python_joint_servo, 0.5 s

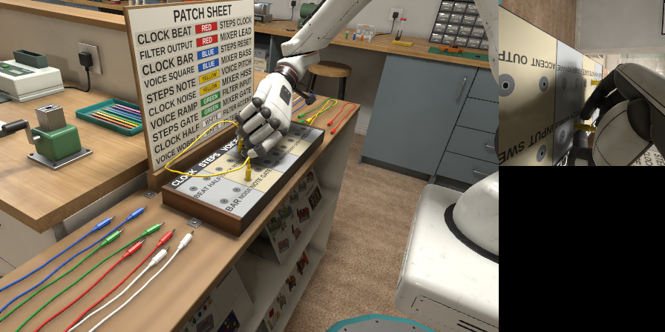R joints 26 33 105 -101 -93 8, 582 -21 48, 54 45 -71, -64 77 -1, 8, tips 23 46 154, 25 88 157, 9 63 95, -14 58 85, -31 57 76. Torso joints 459. Base. Camera 234 579 421, 40 -76 -51, -87 -50 6
arm.servo_j([0.447, 0.571, 1.827, -1.762, -1.627, 0.147])
arm.gripper.move(0.008)
arm.move_thumb(0.023, 0.046, 0.154)
arm.move_index(0.025, 0.088, 0.157)
arm.move_middle(0.009, 0.063, 0.095)
arm.move_ring(-0.014, 0.058, 0.085)
arm.move_little(-0.031, 0.057, 0.076)
torso.move(0.459)
base.move(0.000, 0.000, 0.000)

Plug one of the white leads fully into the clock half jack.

arm.servo_j([0.477, 0.447, 1.902, -1.764, -1.628, 0.157])
arm.move_thumb(0.024, 0.046, 0.154)
arm.move_middle(0.009, 0.062, 0.105)
arm.move_ring(-0.014, 0.058, 0.091)
arm.move_little(-0.030, 0.056, 0.083)
